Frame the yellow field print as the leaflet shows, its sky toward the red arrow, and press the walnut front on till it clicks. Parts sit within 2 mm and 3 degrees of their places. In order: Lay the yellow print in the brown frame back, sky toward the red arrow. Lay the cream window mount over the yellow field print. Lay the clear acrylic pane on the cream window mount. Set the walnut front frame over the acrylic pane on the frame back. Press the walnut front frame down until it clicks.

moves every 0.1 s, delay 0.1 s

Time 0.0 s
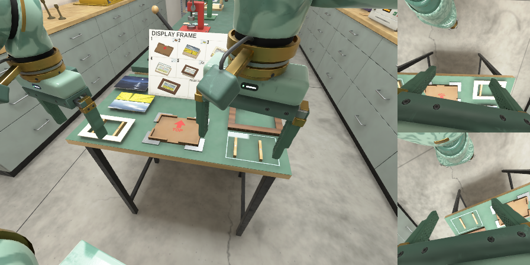C545 R517554298500600500408500538110e584503270 L436567322500600500408500538110e376539291 E522545

hold
B501501501
B504503502
R500500500 L500500500 B508506504
B511509506
B515513508
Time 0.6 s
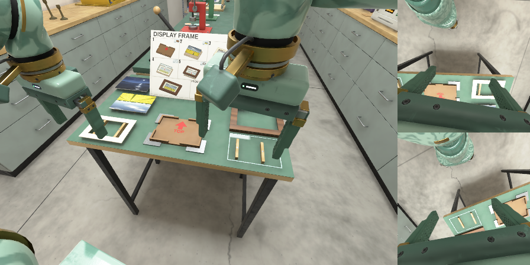C545 R517554298500600500408500538110e584503269 L436567322500600500407500538110e377539290 E522545

B518515510
B521517512
B524520513
B526522514
B527523515
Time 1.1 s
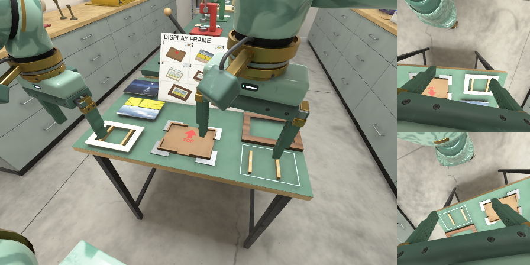C545 R517554298500600500408500538110e584503270 L436567322500600501408500538110e376539291 E522545

B528524516
B530525516
B530525516
B529524516
B528524516
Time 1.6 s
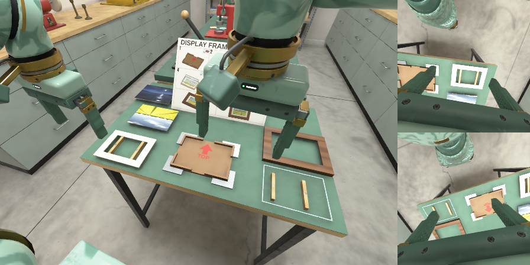C545 R517554298500600500408500538110e585503267 L436567322500600500408500538110e378539289 E522545

B526522515
B525521514
B523519513
B520517511
B517514509
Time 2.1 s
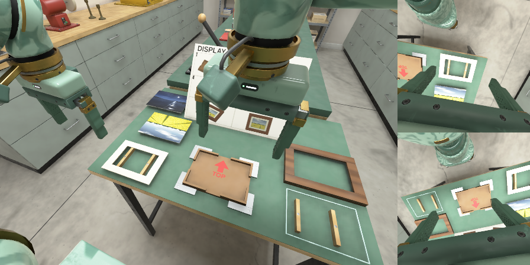C545 R517554298500600500408500538110e584503268 L436567322500600500408500538110e377539290 E522545

B514511507
B510508505
B506505503
hold
R500499498
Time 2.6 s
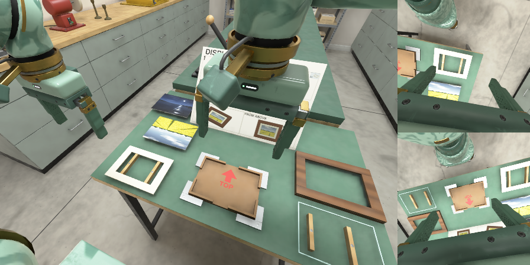C545 R517554298500600500408500538110e584503269 L436567322500600500408500538110e377539290 E522545

hold
hold
hold
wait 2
E497501
E479506
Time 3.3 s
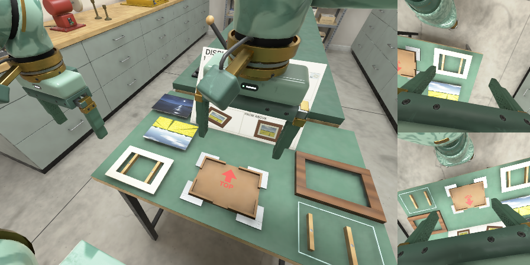C545 R517554298500600500408500538110e584503270 L436567322500600500407500538110e376539291 E522545

E451515
E426523
E419525
E435520
hold
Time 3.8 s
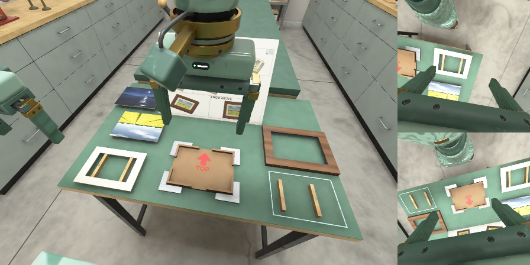C551 R495552300500600500400500506110e567501296 L410565297500600500400500506110e364537249 E503551

hold
hold
hold
hold
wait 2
R509504500500507498500 L507505511502498497460
